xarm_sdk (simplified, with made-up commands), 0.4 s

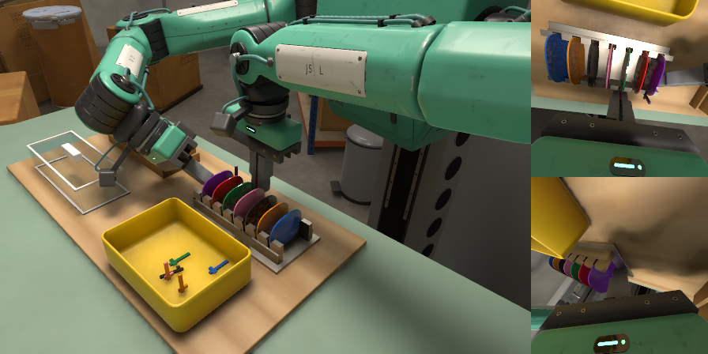R 488 5 891, -57 47 -68, -7 -85 -53, 0. L 439 64 910, 1 -4 -100, 19 -98 5, 3. Camera 733 487 1267, -48 -68 -56, -82 58 0
right.set_servo_cartesian([488.0, 4.7, 890.9, -142.0, 30.9, 16.8])
right.set_gripper_position(0)
left.set_servo_cartesian([438.7, 63.5, 909.9, 177.4, 0.0, 10.9])
left.set_gripper_position(22)

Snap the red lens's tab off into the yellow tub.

right.set_servo_cartesian([488.5, 0.7, 874.5, -144.3, 30.9, 15.7])
right.set_gripper_position(4)
left.set_servo_cartesian([440.9, 63.3, 928.2, 177.5, 0.1, 10.9])
left.set_gripper_position(0)
